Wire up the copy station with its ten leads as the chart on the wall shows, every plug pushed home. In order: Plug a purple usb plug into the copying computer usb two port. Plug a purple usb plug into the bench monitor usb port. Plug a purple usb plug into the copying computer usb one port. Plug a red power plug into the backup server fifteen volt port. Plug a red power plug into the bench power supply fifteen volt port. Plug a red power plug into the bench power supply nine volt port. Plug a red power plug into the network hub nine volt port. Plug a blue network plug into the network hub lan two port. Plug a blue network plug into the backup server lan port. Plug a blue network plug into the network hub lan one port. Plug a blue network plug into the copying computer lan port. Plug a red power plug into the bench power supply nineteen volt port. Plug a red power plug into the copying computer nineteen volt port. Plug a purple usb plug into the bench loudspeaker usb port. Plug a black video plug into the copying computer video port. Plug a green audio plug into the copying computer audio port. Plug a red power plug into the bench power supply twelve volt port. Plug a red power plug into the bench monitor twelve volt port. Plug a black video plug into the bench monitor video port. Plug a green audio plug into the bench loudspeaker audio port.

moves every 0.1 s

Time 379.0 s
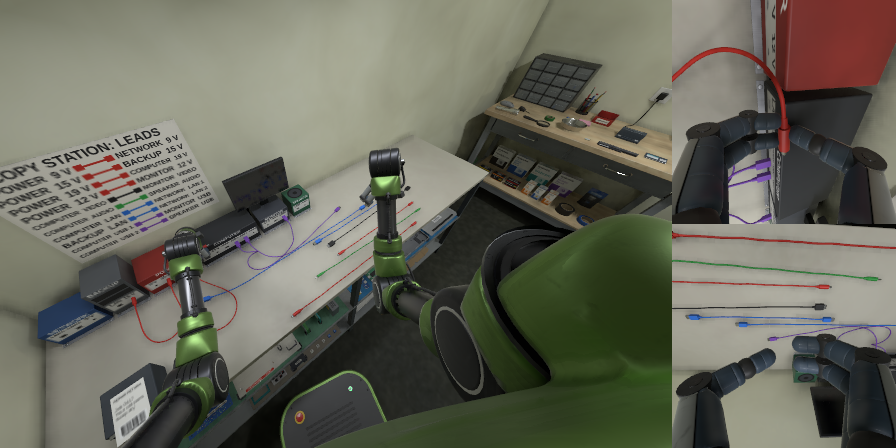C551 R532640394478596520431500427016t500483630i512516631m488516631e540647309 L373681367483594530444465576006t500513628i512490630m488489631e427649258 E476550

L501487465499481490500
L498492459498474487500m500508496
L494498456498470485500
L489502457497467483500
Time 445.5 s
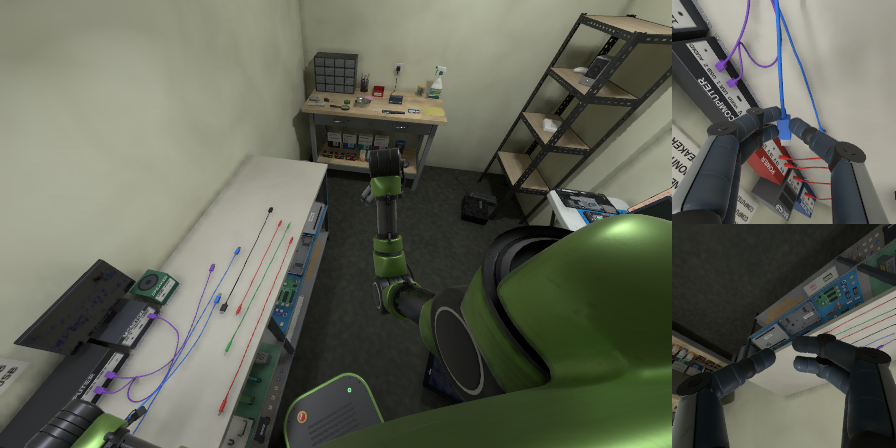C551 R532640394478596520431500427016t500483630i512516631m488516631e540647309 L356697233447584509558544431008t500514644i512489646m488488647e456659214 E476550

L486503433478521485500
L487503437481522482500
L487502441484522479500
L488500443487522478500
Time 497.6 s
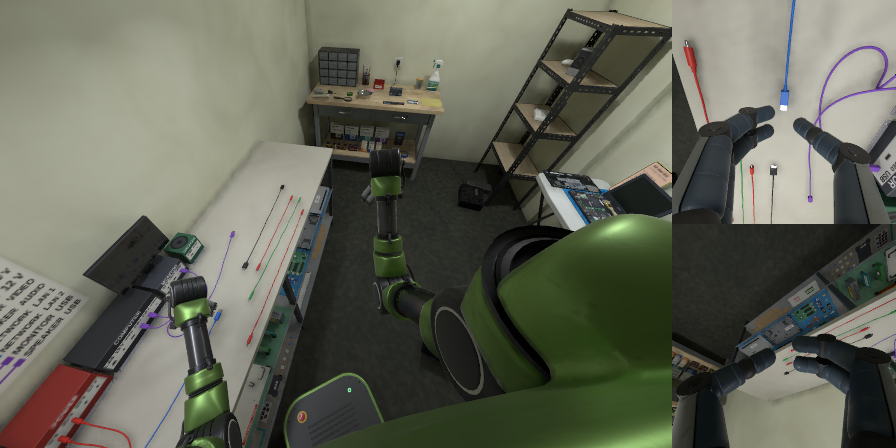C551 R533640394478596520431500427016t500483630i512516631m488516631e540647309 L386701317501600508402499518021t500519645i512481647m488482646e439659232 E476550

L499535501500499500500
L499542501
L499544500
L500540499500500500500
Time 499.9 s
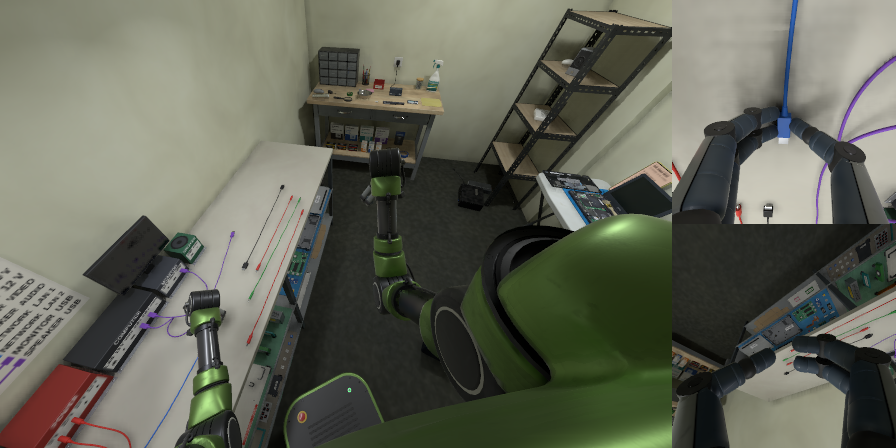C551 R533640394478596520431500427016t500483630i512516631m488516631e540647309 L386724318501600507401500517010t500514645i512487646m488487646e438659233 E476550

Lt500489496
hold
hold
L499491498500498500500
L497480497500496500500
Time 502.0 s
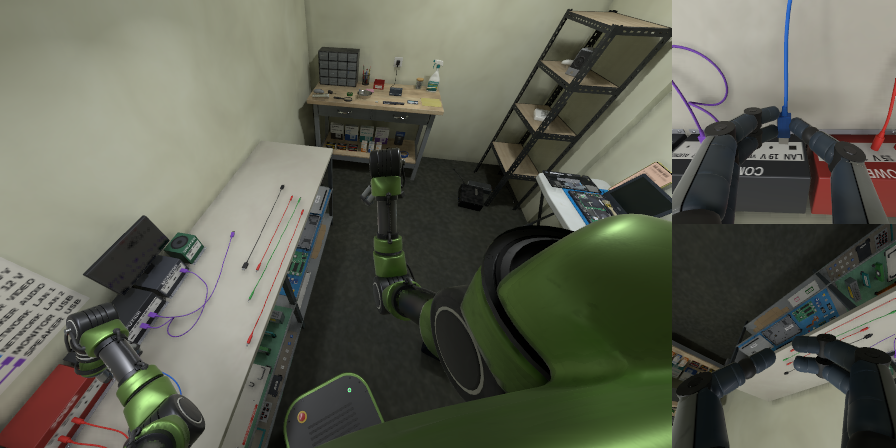C551 R533640394478596520431500427016t500483630i512516631m488516631e541647309 L339705278492600506468503405010t500514645i512487646m488487646e416653239 E476550

L470532498499496499500t500489496i500509497m500509497
L479523501
L488512502
Lt500490496i500509496
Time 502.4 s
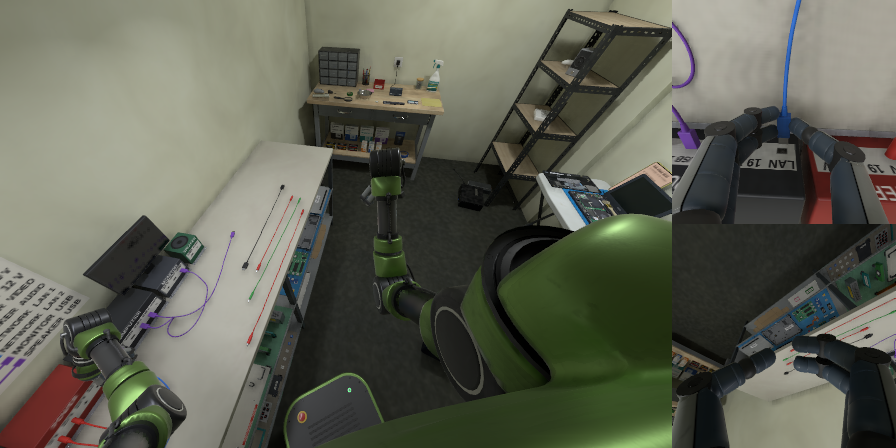C551 R533640394478596520431500427016t500483630i512516631m488516631e541647309 L330715277494600504474502403010t500514644i512487646m488487646e408648243 E476550

Lt500494498i500506498m500506498
hold
L501499499
hold
hold
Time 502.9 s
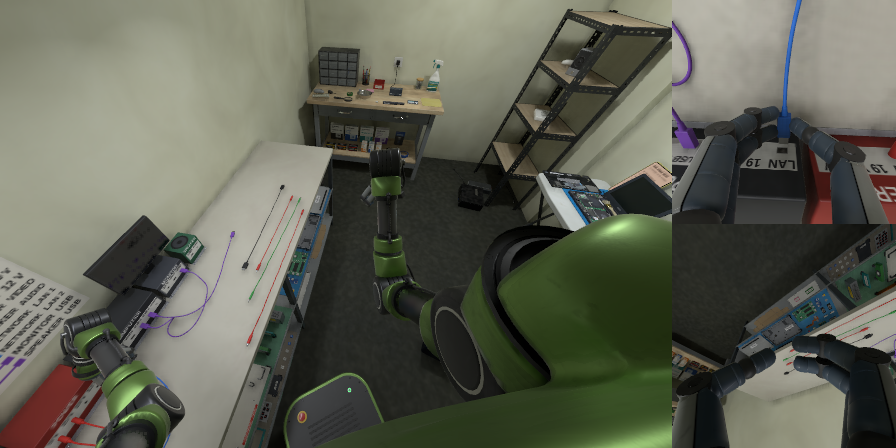C551 R533640394478596520431500427016t500483630i512516631m488516631e541647309 L328715277493600504474502403010t500514645i512486646m488487646e408648243 E476550

hold
L502499499
hold
hold
L501499500
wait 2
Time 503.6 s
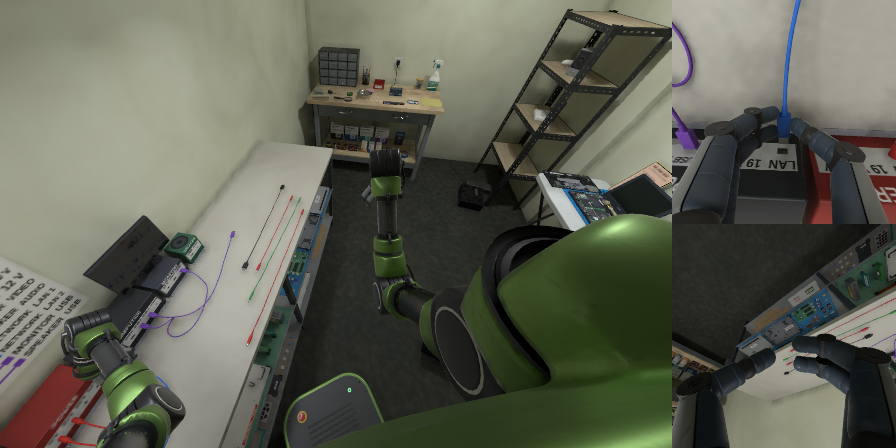C551 R533640394478596520431500427016t500483630i512516631m488516631e541647309 L329715277493600504474502403010t500514645i512486646m488487646e408648243 E476550

L498498500501500499500
L495497500501501497500
L493497501
L493498501
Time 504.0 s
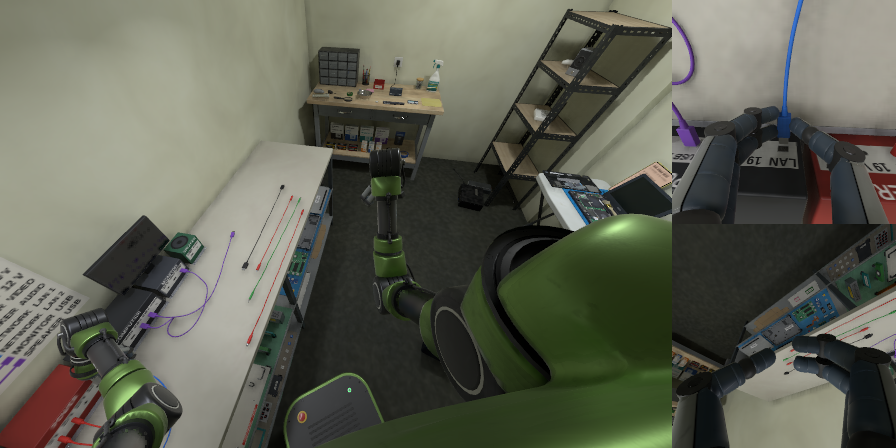C551 R533640394478596520431500427016t500483630i512516631m488516631e541647309 L327715277495600505474503404010t500514645i512486646m488487646e406647244 E476550

L494499501
L495499500
L496499500
L495498500
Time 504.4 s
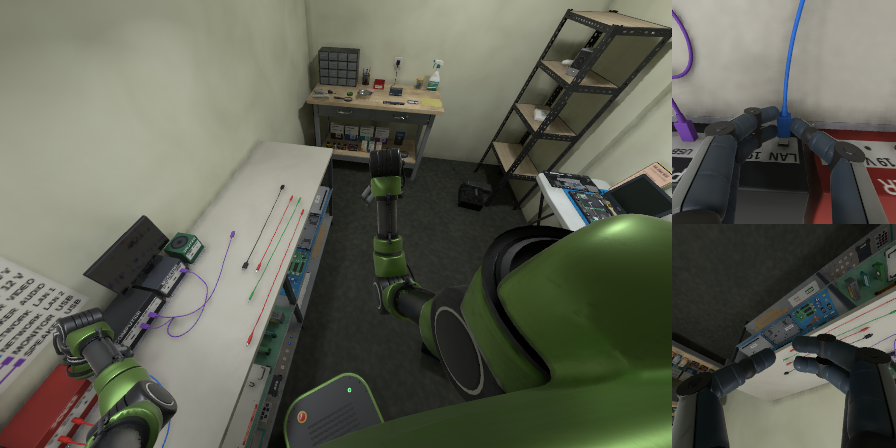C551 R533640393478596520431500427016t500483630i512516631m488516631e541647309 L326715278496600505474504404010t500514645i512486646m488487646e404646245 E476550

L495498501
L495499501
L497499500
Lt500492497i500508497m500507497
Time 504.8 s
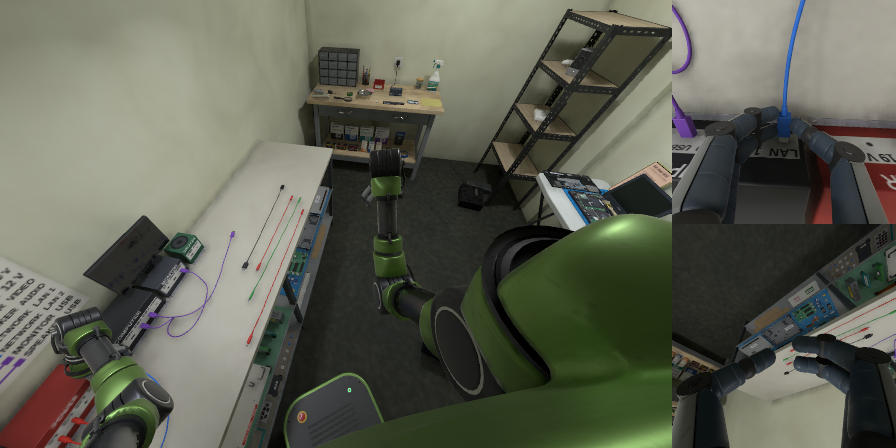C551 R533640394478596520431500427016t500483630i512516631m488516631e541647309 L324715278496600505473504404011t500514645i512486646m488487646e402645246 E476550

Lt500491497i500509496m500508497
Lt500490496i500510496m500509496
hold
hold
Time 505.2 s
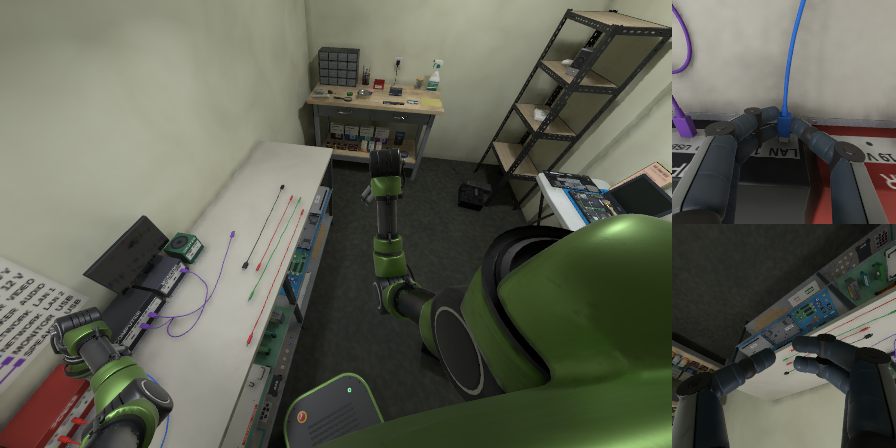C551 R533640394478596520431500427016t500483630i512516631m488516631e541647309 L324715278496600505473504404010t500514645i512487646m488488646e402645246 E476550

L497499500501500501500t500485494i500513495m500513495
L495499501501499502500t500484493i500514494
L493500501m500514495
L492500501i500515494m500514494
L492499501
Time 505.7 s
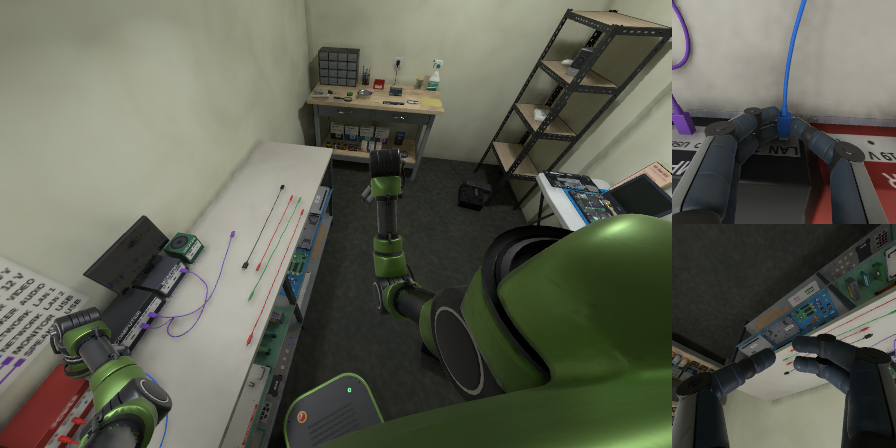C551 R533640394478596520431500427016t500483630i512516631m488516631e540647309 L323715278495600505474504403009t500514644i512487646m488488646e401644246 E476550

L490498501
L489499501
L488499502
hold
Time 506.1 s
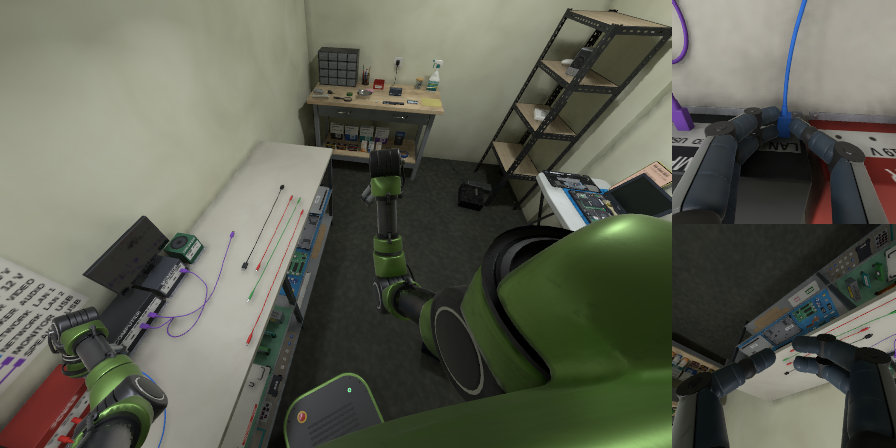C551 R532640394478595520431500427016t500483630i512516631m488516631e540647309 L321715279496600505474504403009t500514644i512487646m488488646e399643247 E476550

Lt500483492i500514494
L496499500
L499499499
L500499499
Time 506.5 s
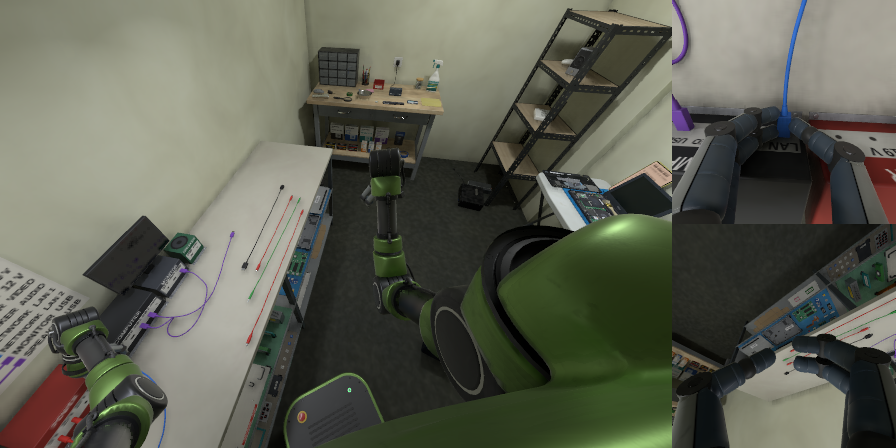C551 R532640394478595520431500427016t500483630i512516631m488516631e540647309 L321715279495600505474504403009t500514644i512487646m488488646e399643247 E476550

L500499499500500501500
hold
hold
hold
L501499499
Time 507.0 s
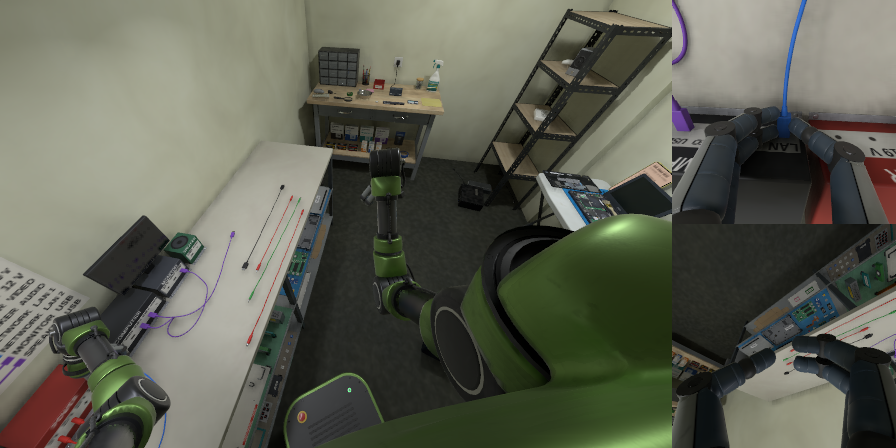C551 R533640394478596520431500427016t500483630i512516631m488516631e541647309 L322715279495600505474504403009t500513644i512487646m488488646e401644246 E476550

hold
hold
hold
R490504492500495499500t500497500i500502500m500502500 L500499499t500490496i500508497m500509497
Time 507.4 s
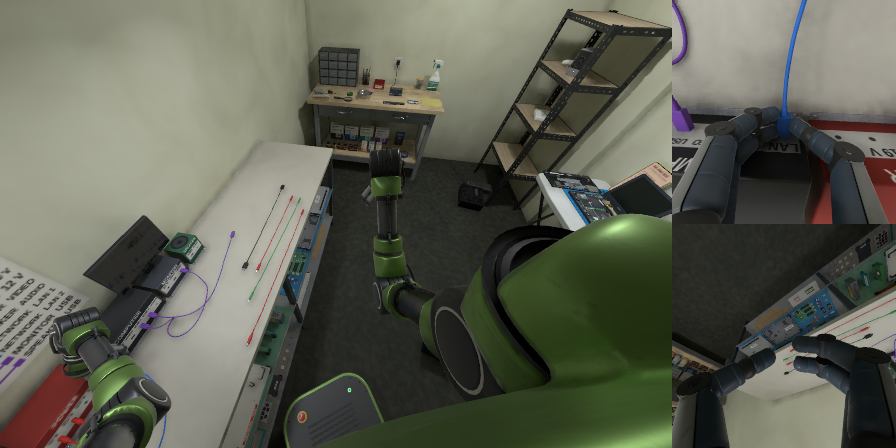C551 R533640394478596520431500427016t500483630i512516631m488516631e541647309 L322715279494600505474504403009t500513644i512487646m488488646e401644246 E476550

R478510484499490498500 Lt500498500i500501500m500502500
R462517474498483496500 Lt500501500i500499500m500499500
R453521465498479494500 L501499499t500502500i500498500m500498500
R447524458498475493500 Lt500503499i500497499m500497499
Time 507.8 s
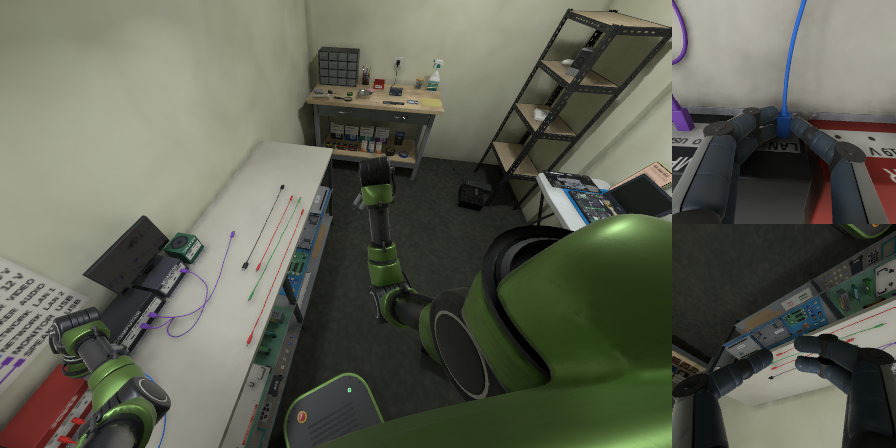C551 R523644387479597515443501418021t500480630i512518631m488518631e538650303 L322715278494600505474504403013t500515645i512485646m488486647e401644246 E476550

R446525452498472493500 L501498499i500498500
R447525447498471493500 L502492499
R450525443499470493500 L504483499t500500501i500499500m500499500
R454524440499469492500 L510472499501500501500t500499500
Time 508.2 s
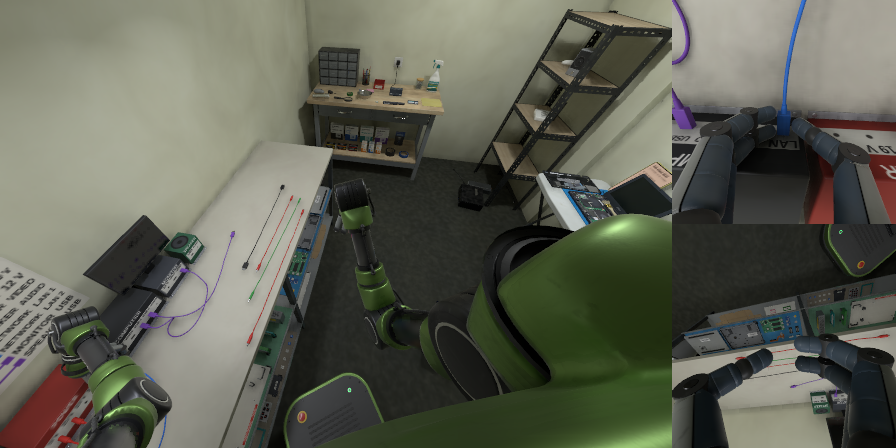C551 R505653371484598508472503404021t500480630i512518631m488518631e535655290 L322713278494600505474504403017t500517644i512483646m488484646e402644246 E476550

R458523437499468492500 L518462498501501502500t500500501m500498501
R462521434500467492500 L529454500502503503500t500501500i500499500
R467520433500466493500 L537448504504507504500t500502501
R473518436501468493500 L538444516506514503500m500499500
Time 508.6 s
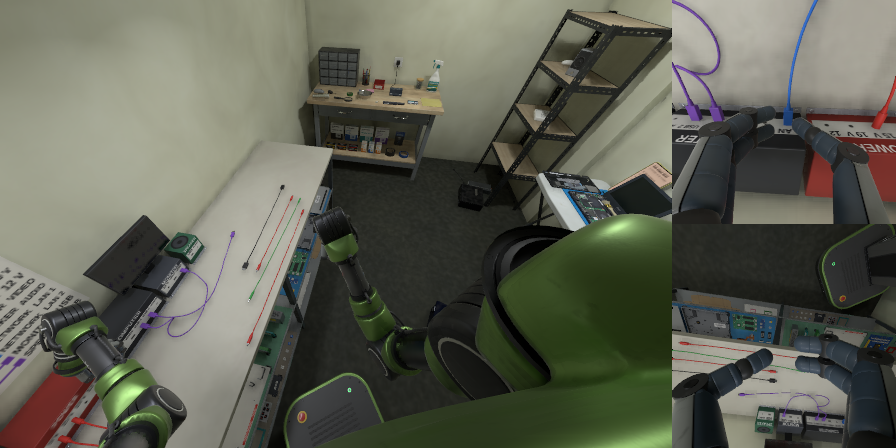C551 R492660350492600504508504400021t500480630i512518631m488518631e538659275 L329700279491599508471505404018t500518645i512482646m488482647e410650242 E476550

R480515442501471494500 L534443528508521502500
R486511454501477495500 L529443538508528500500t500501500
R491508466500483497500 L526443543508532500500
R495505480500490498500 L525443543507535501500
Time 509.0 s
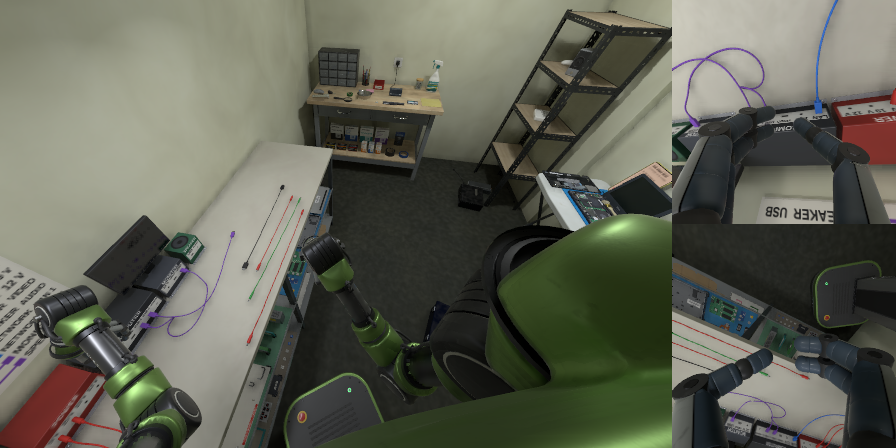C551 R486664336498600504534504406021t500480630i512518631m488518631e543660267 L338684288492598517451511414020t500519645i512482646m488482647e416652243 E476550

L525443542507536503500
L525443539506537504500
L526444536505537506500
R502499499 L526445533504537507500
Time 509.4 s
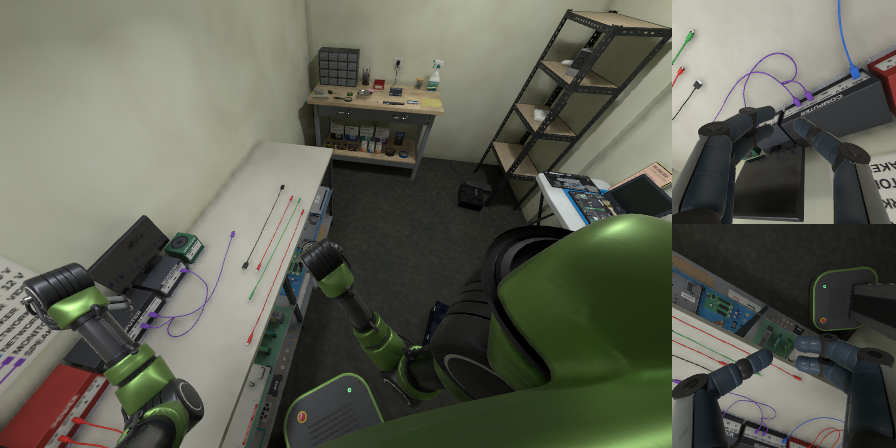C551 R485665332499600504540504408021t500480630i512518631m488518631e544660265 L347664303499596526417514445020t500519645i512482646m488482647e416651246 E476550

L526447530503536508500
L524451526502533509500
L522456522502530510500
L519464517501524509500
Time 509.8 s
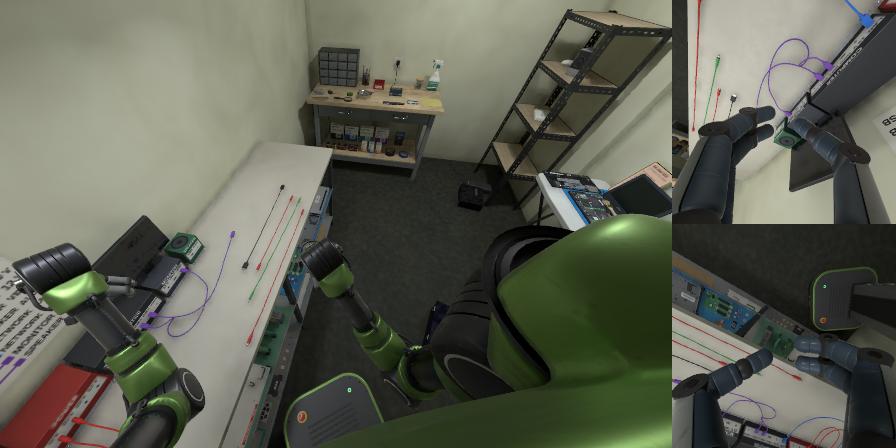C551 R485665332499600504540504408021t500480630i512518631m488518631e544660265 L355648312500596529402506481020t500519645i512482646m488482647e416649251 E476550

L515471513501519507500
L509481508501512505500
hold
hold
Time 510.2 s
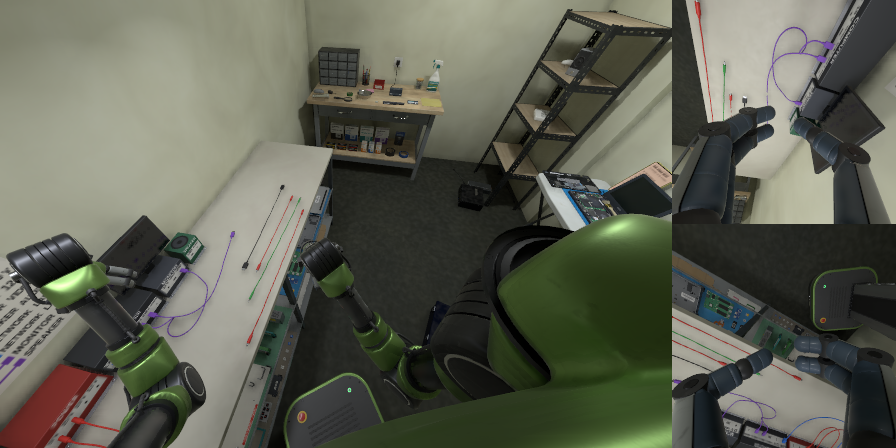C551 R485665332499600504540504408021t500480630i512518631m488518631e544660265 L358641316499596530400500497020t500519645i512482646m488482647e416648253 E476550

hold
L502499499
hold
hold
L501499499
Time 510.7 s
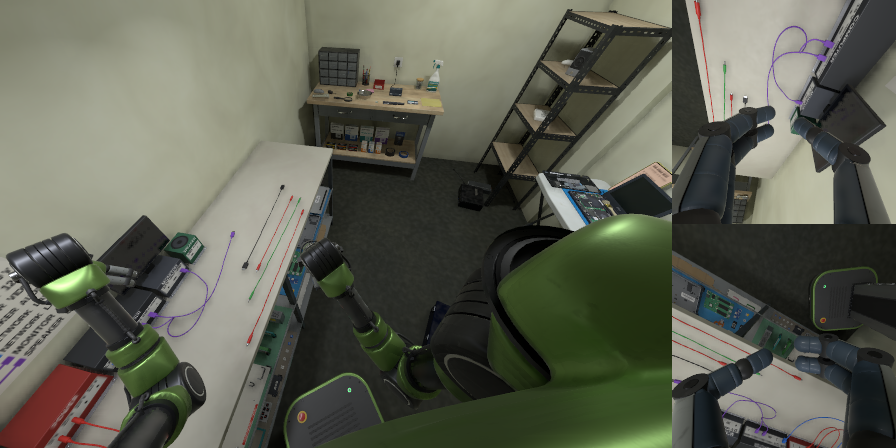C551 R485665332499600504540504408021t500480630i512518631m488518631e544660265 L358640316499595530400499498020t500519645i512482646m488482647e416648253 E476550

R502500500
hold
hold
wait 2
B502497505
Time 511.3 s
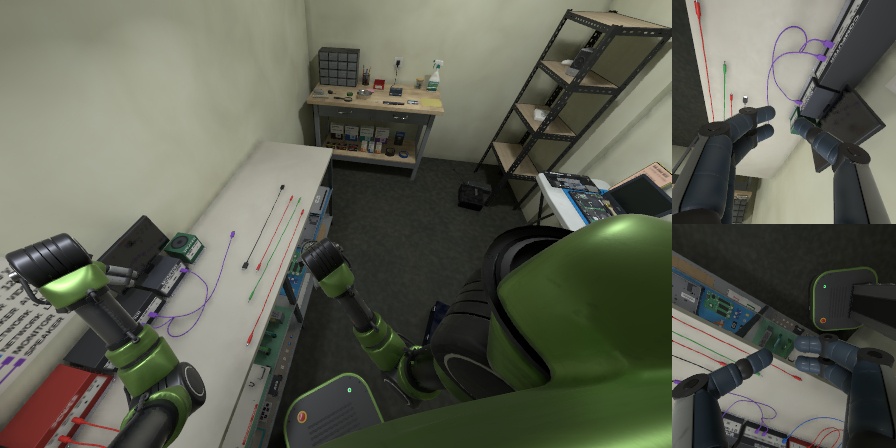C551 R486665332499600504540504408021t500480630i512518631m488518631e544660265 L358640316499595530400499498020t500519645i512482646m488482647e416648253 E476550

B506491514
B511483525
B515477534
B520471544
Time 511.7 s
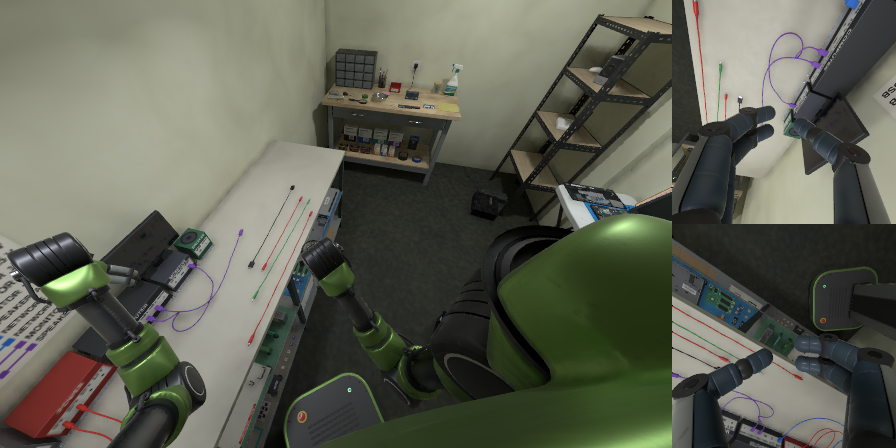C551 R486665333499600504540504408021t500480630i512518631m488518631e544660264 L359640317499595530400499498020t500519645i512482646m488482647e416648254 E476550

B524465552
B528460560
B531456567
B534453573
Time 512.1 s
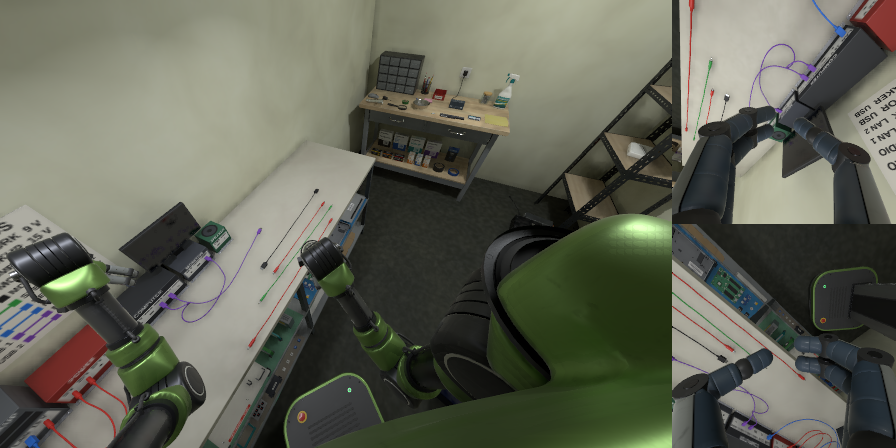C551 R485665332499600504540504408021t500480630i512518631m488518631e543660262 L358640317499595530400499498020t500519645i512482646m488482647e415648254 E476550

B535450578
B537448581
B539447582
B539447582
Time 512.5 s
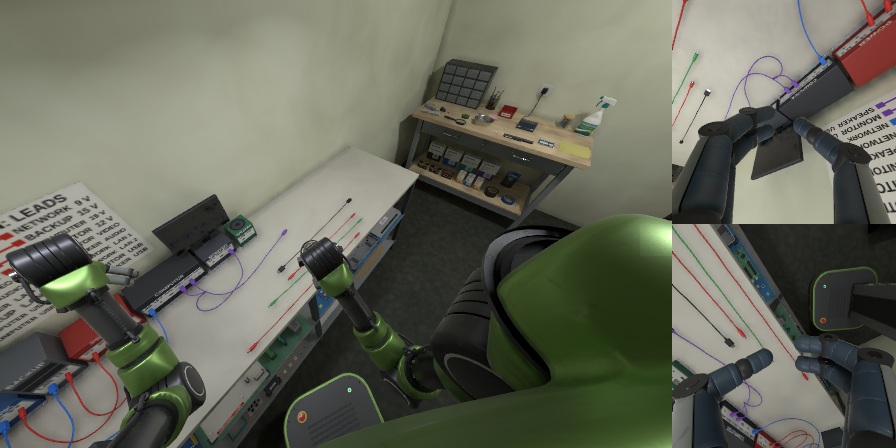C551 R485665332499600504540504408021t500480630i512518631m488518631e543660261 L358640317499595530400499498020t500519645i512482646m488482647e414648253 E476550

B538448582
B537449580
B536450577
B533453572
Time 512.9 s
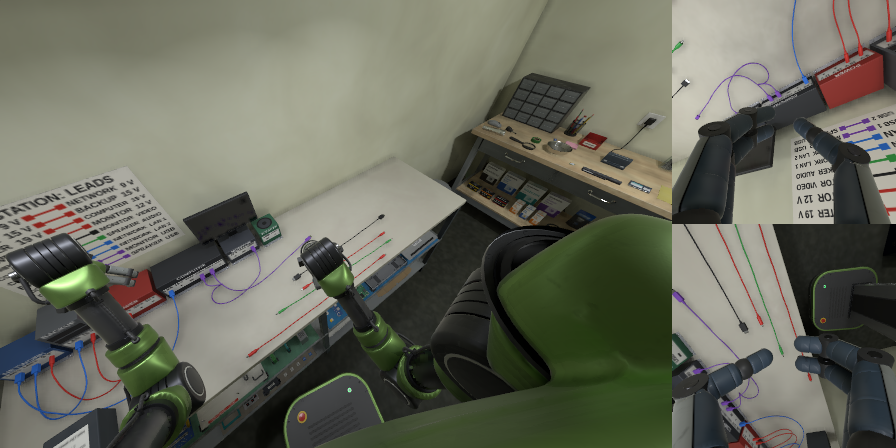C551 R485665332499600504540504408021t500480630i512518631m488518631e543660261 L358640316499595530400499498020t500519645i512482646m488482647e415648253 E476550

B530457566
B527462559
B523467551
B519473542
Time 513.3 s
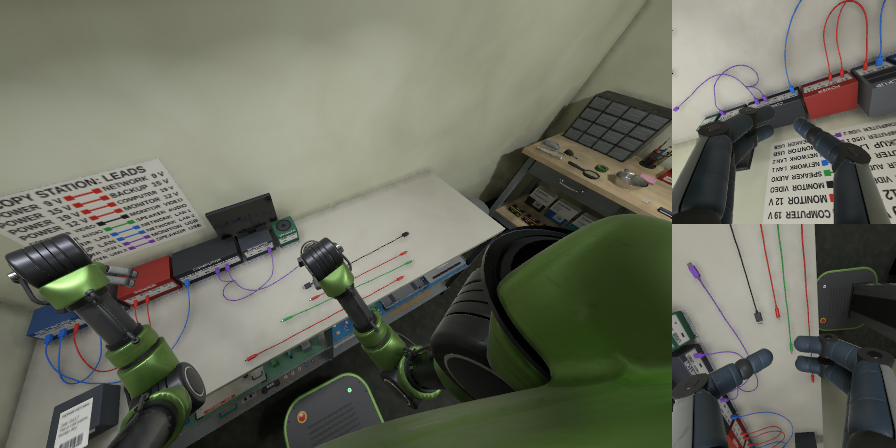C551 R485665332499600503540504408021t500480630i512518631m488518631e543660262 L358640316499595530400499498020t500519645i512482646m488482647e415648252 E476550

B514479532
B510485522
B505492512
R500499497
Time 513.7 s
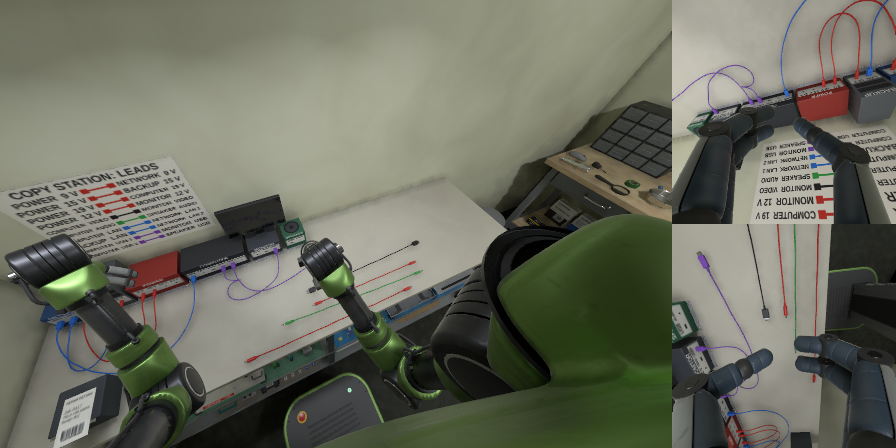C551 R485665331499600503540504408021t500480630i512518631m488518631e544660264 L358640316499595530400499498020t500519645i512482646m488482647e416648252 E476550

hold
hold
hold
hold
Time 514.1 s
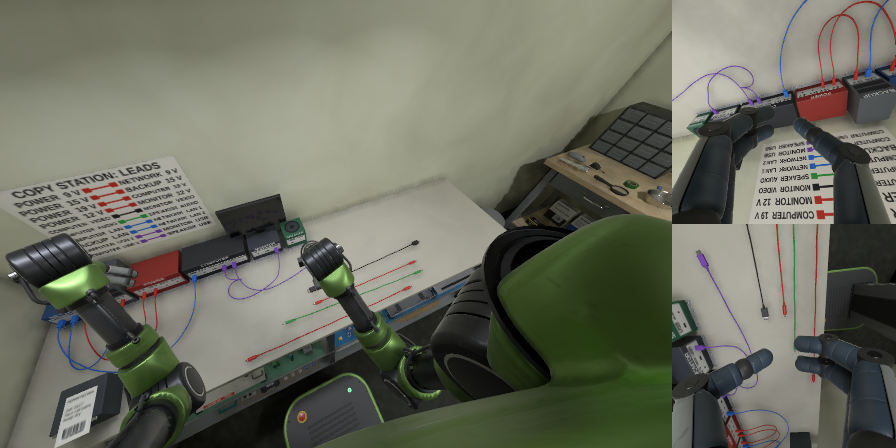C551 R486665332499600504540504408021t500480630i512518631m488518631e544660265 L358640316499595530400499498020t500519645i512482646m488482647e416648253 E476550

hold
hold
hold
hold
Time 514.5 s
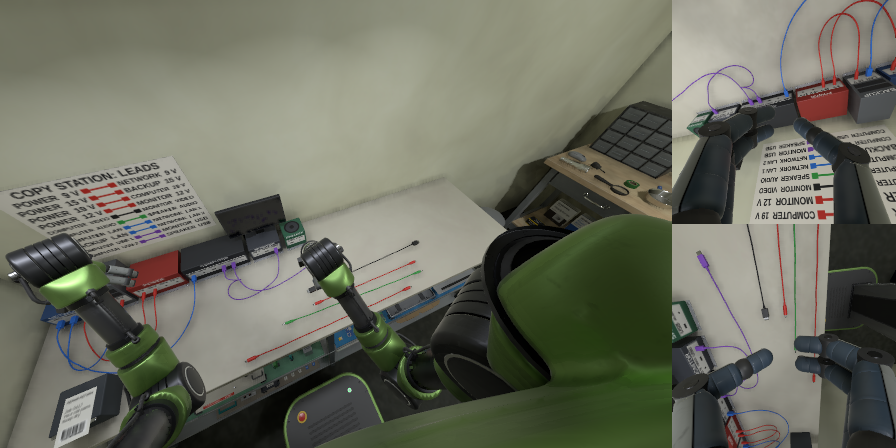C551 R486665332499600504540504408021t500480630i512518631m488518631e544660265 L358640316499595530400499498020t500519645i512482646m488482647e416648253 E476550

hold
hold
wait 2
R501503499e499503501 L501502499e500503501
R501509499e499509501 L501508499e500509501
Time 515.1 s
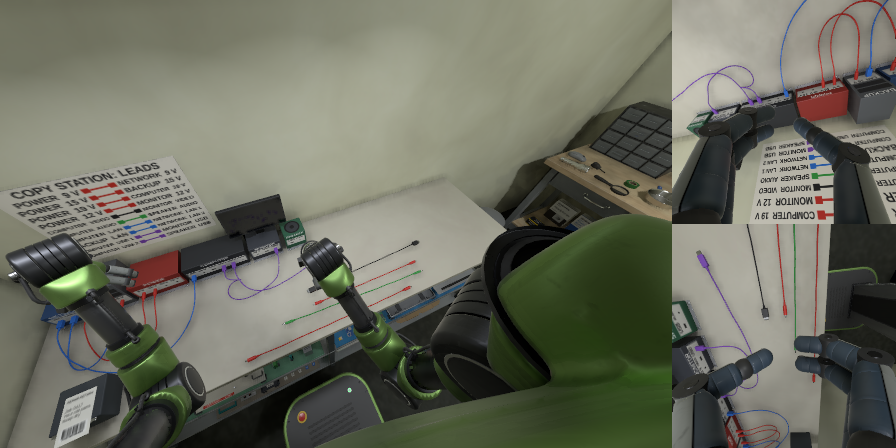C551 R486665332499600504540504408021t500480630i512518631m488518631e544660265 L358640316499595530400499498020t500519645i512482646m488482647e416648253 E476550

R501517499e499517501 L501516499e500517501
R501524499e500523500 L501524499e500524500
R501531499e502527498 L501531499e502528498
R501532499e502528498 L501532499e502529498
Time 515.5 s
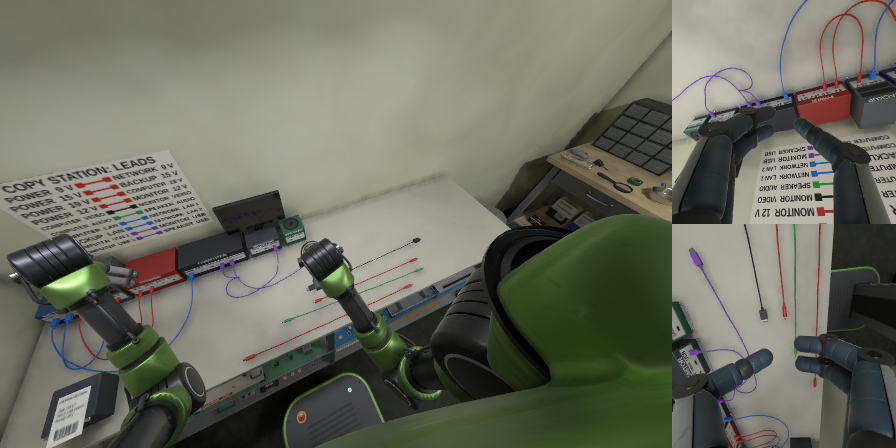C551 R486666332499600504540504408021t500480630i512518631m488518631e544660264 L358641316499595530400499498020t500519645i512482646m488482647e416648253 E476550

R501530499e501528499 L501530499e501529499
R501528499e500528500 L501527499e500528500
R501527499e499528501 L501527499e500528501
R501527500e499528501 L501527500e500528501
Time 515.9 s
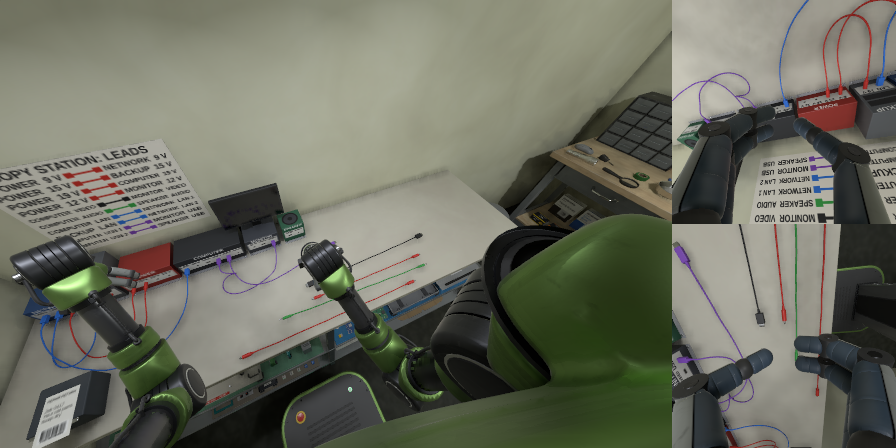C551 R486667332499600504540504408021t500480630i512518631m488518631e545661264 L358642316499595530400499498020t500519645i512482646m488482647e417650252 E476550

R501527500e499528501 L501527500e500528501
R501528500e500528500 L501528500e500528500
R501528499e500528500 L501527499e500528500
R501528499e500528500 L501527499e500528500
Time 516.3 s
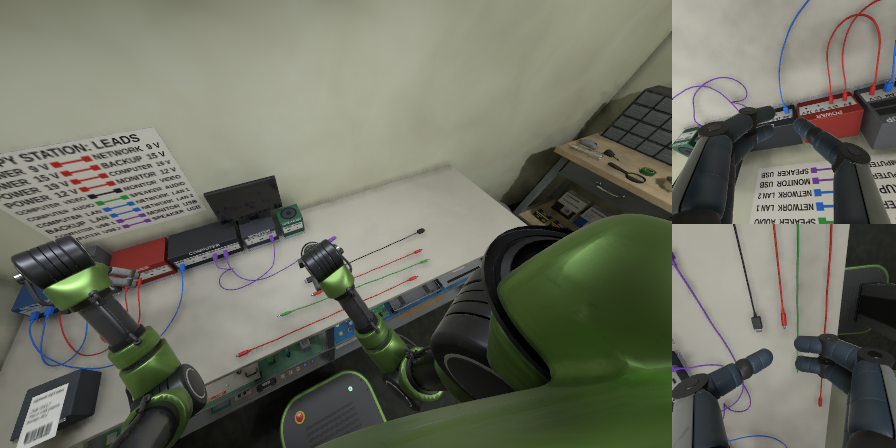C551 R486667332499600504540504408021t500480630i512518631m488518631e545660264 L358642316499595530400499498020t500519645i512482646m488482647e417649252 E476550

R501527499e499528501 L501526499e500527501
R501526499e499528501 L501526499e499527501
R501525499e498528502 L501524499e499527502
R501520499e496528504 L501520499e497525504
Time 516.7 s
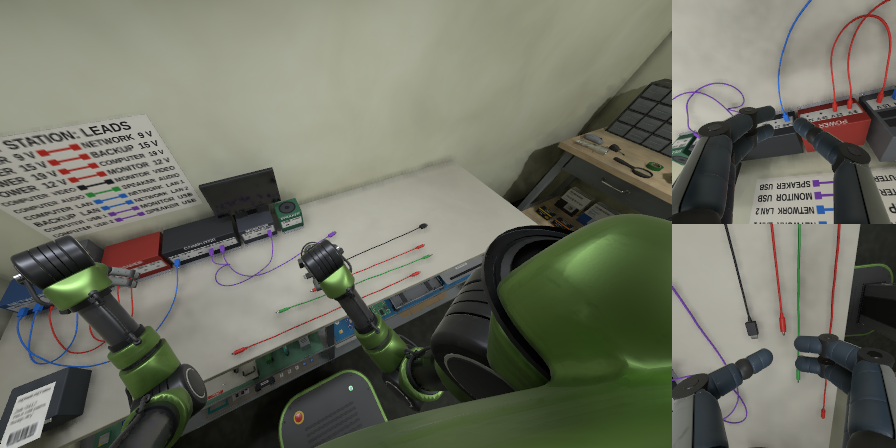C551 R486667332499600504540504408021t500480630i512518631m488518631e545660264 L358642316499595530400499498020t500519645i512482646m488482647e417649252 E476550

R501514500e496520504 L501513499e497518504
hold
hold
hold
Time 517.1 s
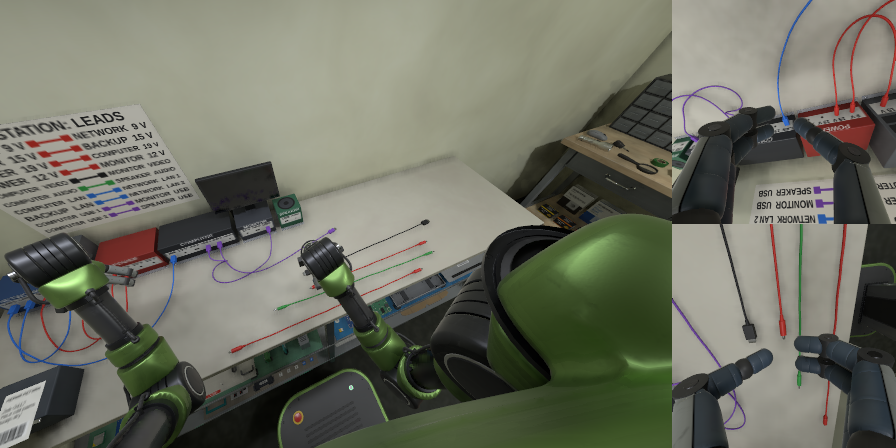C551 R486665332499600504540504408021t500480630i512518631m488518631e544660265 L358640316499595530400499498020t500519645i512482646m488482647e416648253 E476550

hold
R501500499 Lt500503501i500497501m500497501
Lt500516505i500483505m500484504
Lt500533505i500464505m500464504
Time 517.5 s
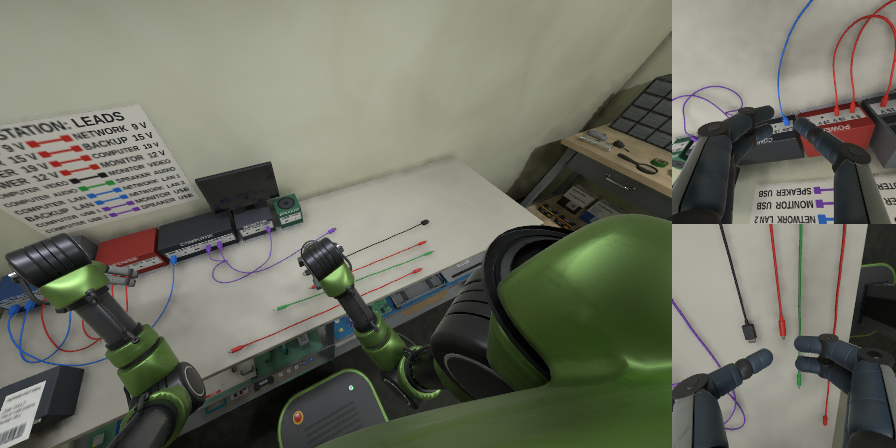C551 R486665332499600504540504408021t500480630i512518631m488518631e544660265 L358640316499595530400499498023t500521646i512481647m488481647e416648253 E476550

Lt500544501i500456501m500456501
Lt500541496i500459496m500458496
Lt500528495i500473495
hold
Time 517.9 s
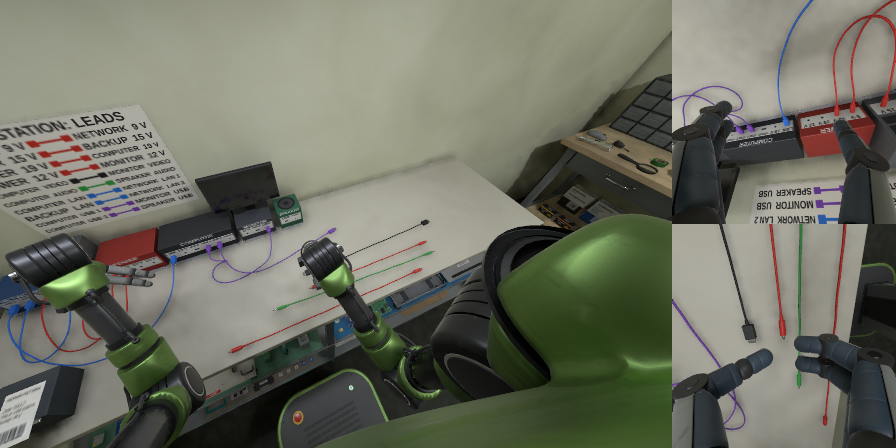C551 R486665332499600504540504408021t500480630i512518631m488518631e544660265 L358640316499595530400499498122t500570647i512431648m488431648e416648253 E476550

hold
hold
R500510501 Lt500492500i500508500m500508500
R499522503 Lt500488500i500512500m500512500
